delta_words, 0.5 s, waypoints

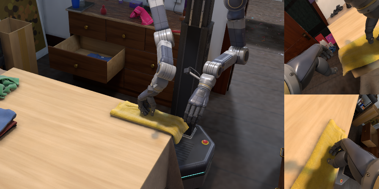R 78 903 1244, 22 97 -13, -84 26 48, 17, tips 15 31 124, 21 64 125, 4 63 126, -12 63 122, -28 65 109. L 251 871 1183, -19 97 -15, 40 21 89, 44, tips 15 -17 125, 21 -77 125, 4 -76 125, -12 -77 122, -28 -79 109. Base. Camera 943, 3 54 84, 100 -5 0

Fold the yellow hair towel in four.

R left 40 up 20 away 10 tipaway 3 cw 2 tipleft 4 open 5t500499500i500502500m499503499r500501500l501503500 L away 1 tipaway 0t500500500i500501500m500500500r500500500l500500500 B500500500
